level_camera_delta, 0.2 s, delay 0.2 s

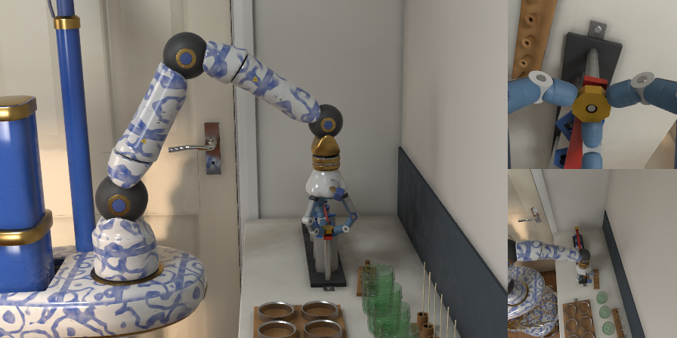R 145 599 1666, 1 100 0, -95 1 31, 25, tips 0 -22 131, 18 10 130, -17 9 130. Base. Camera 720, -1 26 97, 100 3 0

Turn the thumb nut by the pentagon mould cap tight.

R499500500501544500485t500511495i488493493m512493493
